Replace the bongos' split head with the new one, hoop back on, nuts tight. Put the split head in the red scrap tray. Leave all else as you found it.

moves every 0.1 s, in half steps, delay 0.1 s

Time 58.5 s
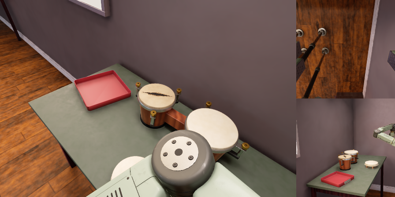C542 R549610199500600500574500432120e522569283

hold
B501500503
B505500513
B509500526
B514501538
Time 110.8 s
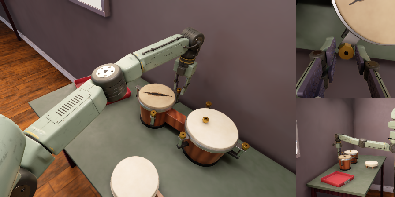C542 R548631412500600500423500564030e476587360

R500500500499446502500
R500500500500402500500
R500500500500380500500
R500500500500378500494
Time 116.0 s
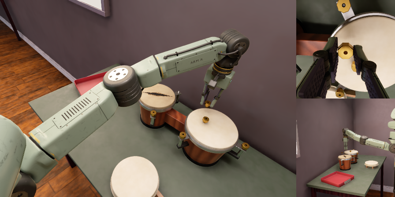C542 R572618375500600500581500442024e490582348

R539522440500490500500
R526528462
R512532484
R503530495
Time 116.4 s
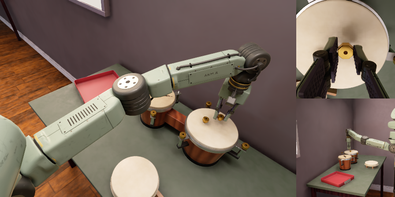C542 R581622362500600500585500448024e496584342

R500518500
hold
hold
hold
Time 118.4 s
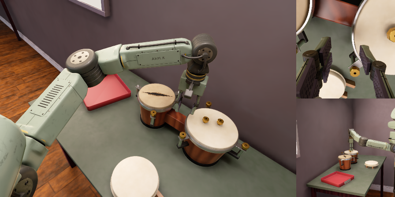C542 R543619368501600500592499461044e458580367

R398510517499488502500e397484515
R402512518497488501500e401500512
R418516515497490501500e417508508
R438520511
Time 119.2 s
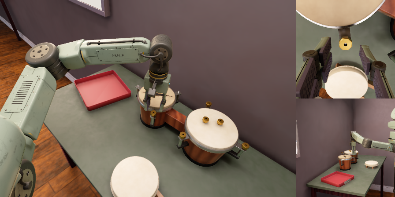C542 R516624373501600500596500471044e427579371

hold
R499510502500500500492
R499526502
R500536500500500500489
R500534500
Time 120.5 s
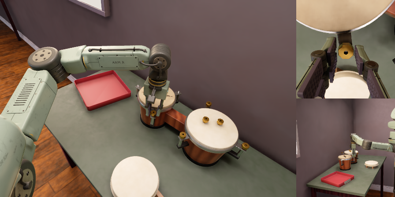C542 R516631373500600500596500471025e426583372

hold
hold
hold
hold
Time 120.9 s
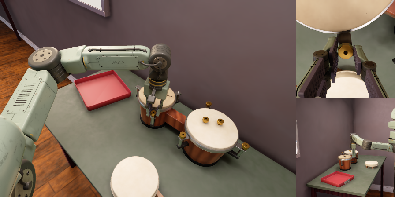C542 R516631373500600500596500471024e426583372

R500500500499480502500e499488497
R499500502499442502500
R499500502499414502500
R499500502500404500500e500480496
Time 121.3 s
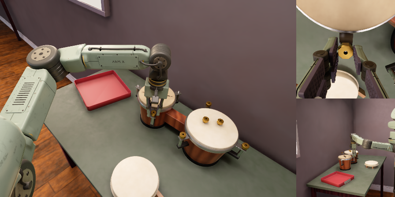C542 R516631373500600500600500498023e426582372

R500500500500404500500
R500500500499402502500e500474493
R500500500499402502500
R499500502499402502500
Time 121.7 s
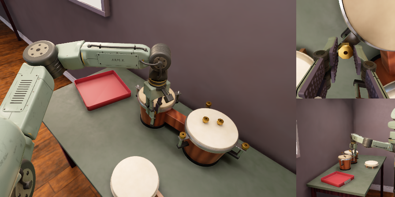C542 R516631373500600500578500562023e426578371

R499500502499424502500
R499500502499462502500
hold
hold
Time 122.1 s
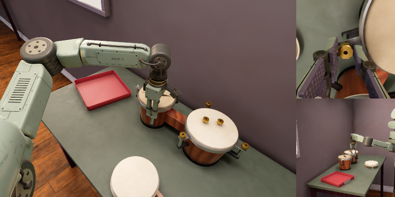C542 R516631373500600500544500590023e425575370

R500500500499508502510e503494499
R500500500499520502506
R500500500500554500500
R500500500500590500500e501520505
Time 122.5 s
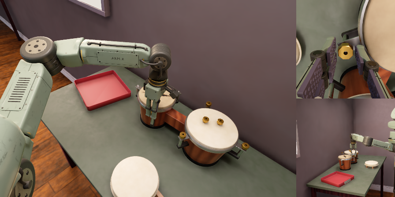C542 R516631373500600500553500585030e425574370

R500500500500610500500
R500500500500612500500
R500500500500614500500e503526506
R500500500500612500500
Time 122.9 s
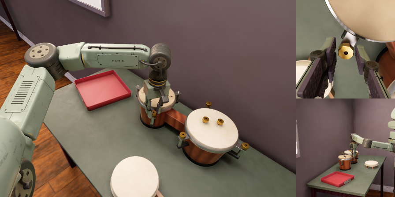C542 R516631373500600500597500524030e426579371

R500500500500612500500e504518505
R500502500500602500490
R500500500500562500500
R500500500500508500500
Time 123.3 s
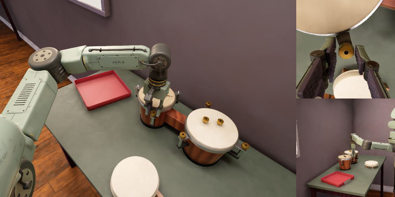C542 R516631373500600500587500451028e426584372

R500500500500446500500e499488497
R499498502500400500500
R499498502500380500500e497472494
R499498502500374500494
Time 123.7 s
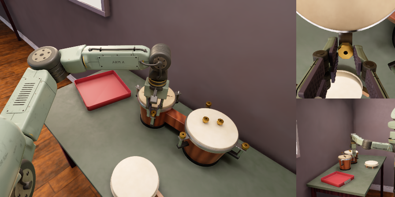C542 R516631373500600500600500494024e426583372

R499498502501374503500e498468492
R499498502499376502500
R499498502499378502500e499466490
R499498502501386503510
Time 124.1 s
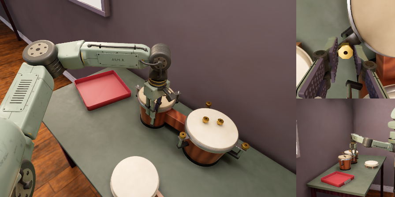C542 R516631373500600499567500574024e426577371

R499498502501430503506
R500500500500488500500
R501500498500552500500
R501500498500598500500e500522507
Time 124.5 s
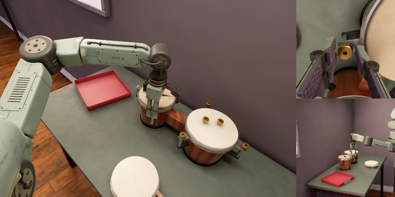C542 R516631373500600500537500593030e425573370

R500500500500622500500
R500500500500626500500e500526507
R500500500500626500500
R500500500500624500500e501524505
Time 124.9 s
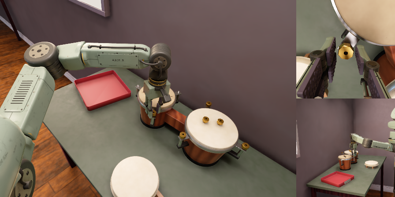C542 R516631373500600500595500532030e426579371

R500502500500624500500
R500502500500616500490e504522505
R500500500500570500500
R500500500500512500500
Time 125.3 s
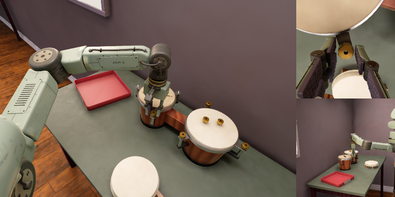C542 R516631373500600500588500452027e427584372

R499500502500446500500
R500500500500400500500e496478495
R500498500500378500494
R500498500500376500500e497472494
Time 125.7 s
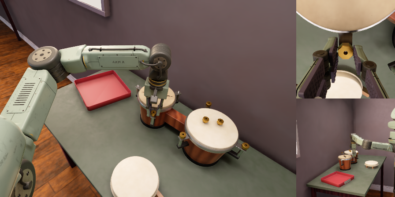C542 R516631373500600500600500494024e426583372

R500498500499376502500
R500498500499376502500e498468492
R500498500499376502500
R500498500499382502500e499468490
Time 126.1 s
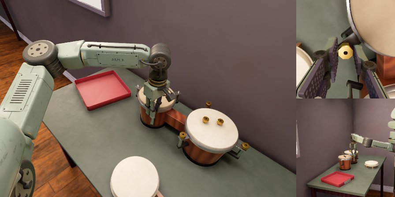C542 R516631373500600500567500574024e426577371

R500498500500424500500
R500498500500470500500
hold
hold
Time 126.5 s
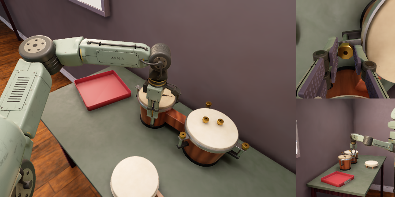C542 R516631373500600500528500596024e425573369

hold
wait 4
R500496500500506500510
R500496500500518500506
R500498500500558500500
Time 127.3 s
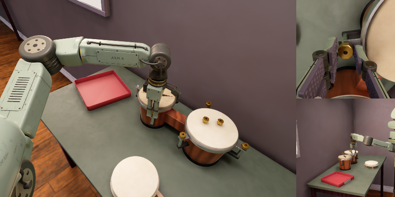C542 R516631373500600500531500595027e425573369

R500502500500598500500e503522506
R499502502502618501500
R500500500500622500500e505526507
R500500500500624500500
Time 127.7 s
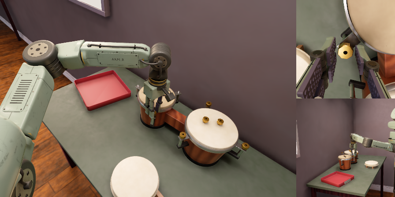C542 R516631373500600500585500553030e426577371

R500500500500624500500e503524506
R500502500500624500500
R500500500500616500490e504522505
R500500500500572500500
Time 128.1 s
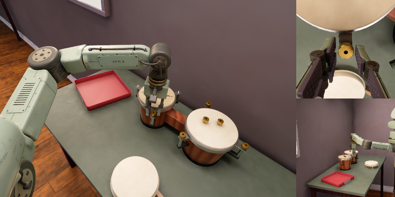C542 R516631373500600499594500467030e426583372

R500500500500510500500
R500500500500448500500e499486497
R497500501502402501500
R497500501502380501500e497472494
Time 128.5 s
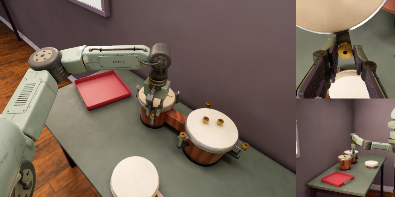C542 R516631373500600500596500472024e427584372

R497500501499374502494
R497500501499372502500e500472493
R498500499499376502500
R498500499499374502500e499466490
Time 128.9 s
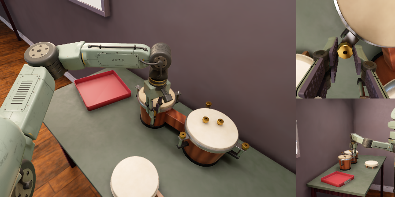C542 R516631373500600500582500557024e426579371

R498500499499384502510
R498500499499430502506
R500500500499488502500
R500500500500552500500
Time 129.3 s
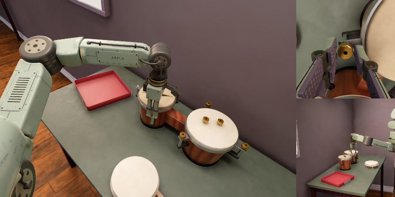C542 R516631373500600500532500595030e425573370

R500500500500600500500e500522507
R500500500500622500500
R503500499500624500500e505526507
R500500500500624500500
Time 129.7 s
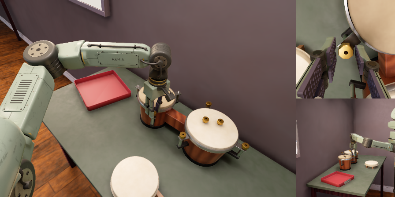C542 R516631373500600500585500553030e426577371

R500500500500624500500e501524505
R500500500500624500500
R500500500500614500490e502518504
R500500500500568500500
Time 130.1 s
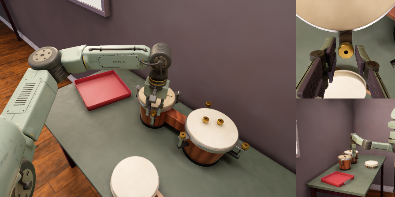C542 R516631373500600500595500468030e427583372

R500500500500514500500
R499500502500448500500
R499500502500400500500e496478495
R497500501500378500500
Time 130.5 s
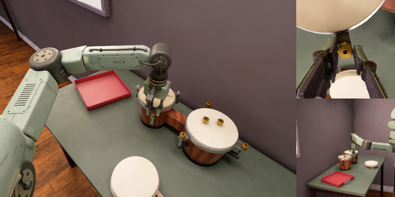C542 R516631373500600500596500471024e427584372

R497500501500372500494
R497500501499374502500e497474494
R497500501499372502500
R498500499499372502500e499464490
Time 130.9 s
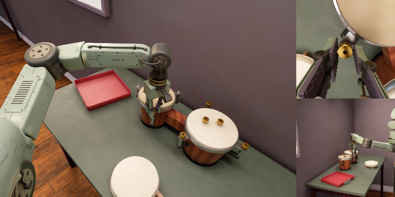C542 R516631373500600500582500558024e426579371

R498500499499384502500
R498500499499424502500
R498500499499470502500
hold
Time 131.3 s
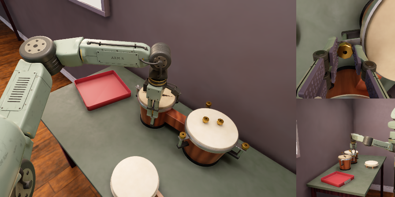C542 R516631373500600500529500596024e425574370

hold
R498500499499506502510
R498500499499520502506
R500500500500560500500e502512504
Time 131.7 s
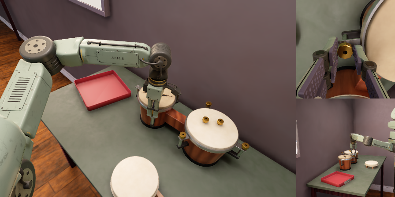C542 R516631373500600500531500595026e425573370

R502500501500598500500
R500500500500620500500e505526507
R501500498500622500500
R500500500500626500500e503526506
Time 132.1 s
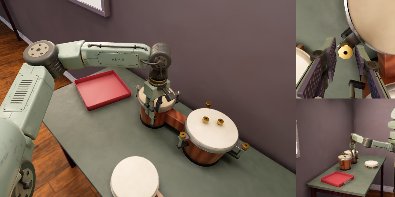C542 R516631373500600500585500553030e426577371

R500502500500626500500
R500502500500622500500e501522505
R501500498500614500490
R500500500500570500500
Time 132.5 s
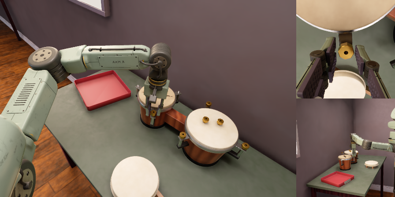C542 R516631373500600500594500467030e426583372

R500502500500510500500
R499500502500448500500e499488497
R499500502500402500500
R499500502499378502493e497472494
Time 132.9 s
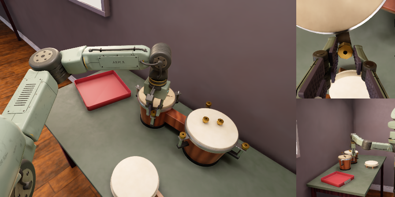C542 R516631373500600500596500471024e427584372

R500500500499372502504
R500500500499376502500e500470493
R500500500502376501500
R500500500501376503500e496468491
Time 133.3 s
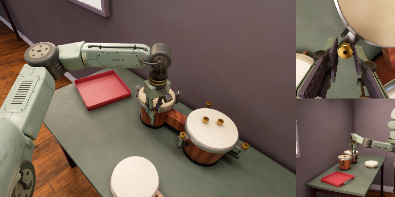C542 R516631373500600500582500558024e426579371

R500500500500386500510
R500500500500432500506
R500500500500490500500
R500500500500554500500e501510503
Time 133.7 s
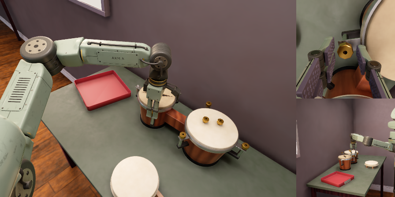C542 R516631373500600500531500595033e426574370

R500500500500600500500
R500500500500618500500e502526508
R500500500500624500500
R500500500500626500500e503526506
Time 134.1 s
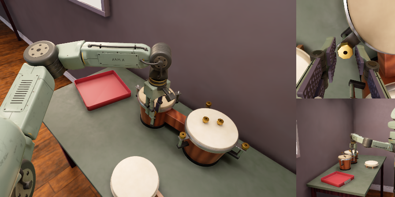C542 R516631373500600500584500553030e426578371

R500500500500626500500
R500500500500624500500e504522505
R500500500500616500490
R500500500500570500500
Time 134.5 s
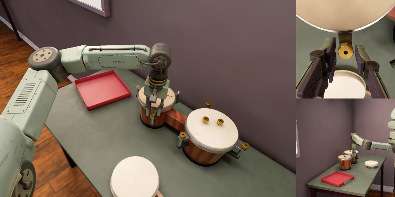C542 R516630373500600500594500467030e427583372

R500500500500510500500
R500500500500448500500e499486497
R498500499500402500500
R498500499499378502500e497470494
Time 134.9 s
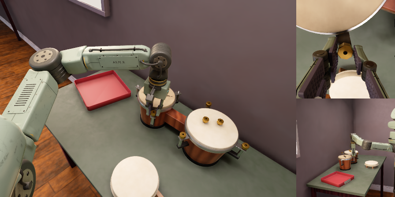C542 R516631373500600500596500472024e427584372

R500500500499374502493
R500500500500376500504
R500500500500378500500e495472493
R500500500500374500500
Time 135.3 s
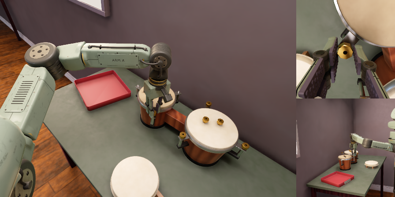C542 R516631373500600500582500557024e426579371

R500500500499382502500
R500500500499426502500e501480494
R500500500500472500500
hold
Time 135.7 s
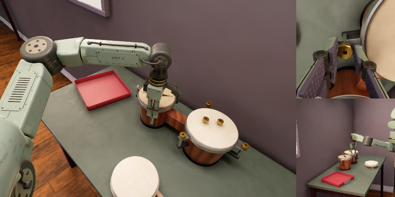C542 R516631373500600500529500596024e426574370

hold
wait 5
R500502500500506500510
R500502500500518500506
R500500500500558500500
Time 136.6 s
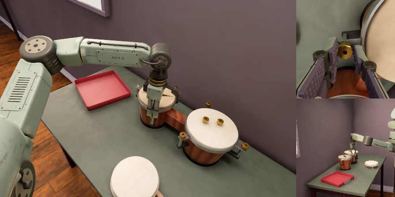C542 R516631373500600500530500595025e426573370

R500500500500598500500e500524507
R500500500500618500500
R500500500500622500500e503526506
R500502500500624500500
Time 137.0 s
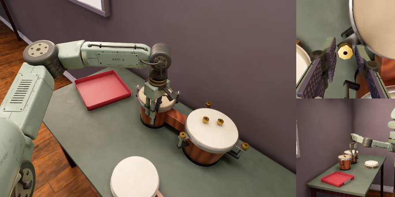C542 R516631373500600500579500562030e426578371

R500500500500624500500e501522505
R500500500500626500500
R500500500500616500490e502518504
R500502500500568500500
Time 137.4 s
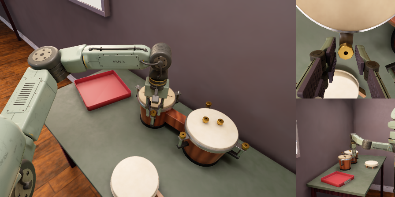C542 R516631373500600500597500477030e427583372

R500500500500512500500
R500498500500448500500
R500498500500402500500e498480496
R500498500500380500494
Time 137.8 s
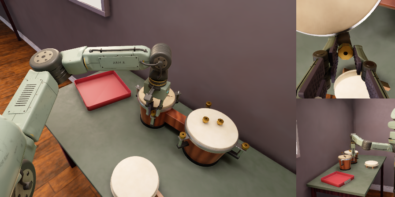C542 R516631373500600500593500463024e427584372

R500498500500374500500e497472494
R500498500500374500500
R500498500500374500500e498470492
R500498500500376500500
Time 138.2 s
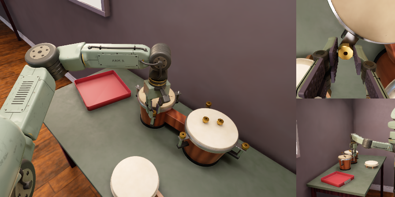C542 R516631373500600500587500549024e426579371

R500498500500384500510e501468491
R500498500499432502506
R502498501500488500500
R500500500500552500500
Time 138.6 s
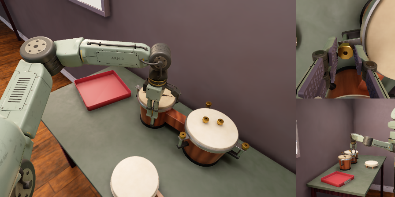C542 R516631373500600500532500595028e426574370

R500502500500600500500e503522506
R500502500500622500500
R500500500500626500500
R500500500500624500500e503526506
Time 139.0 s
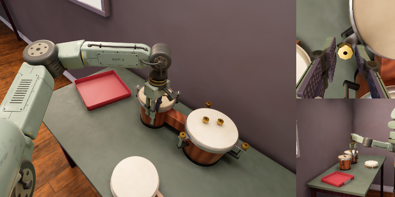C542 R516631373500600500578500562030e426578371

R500500500500624500500
R500500500500624500500e504522505
R500500500500616500490
R500500500500570500500
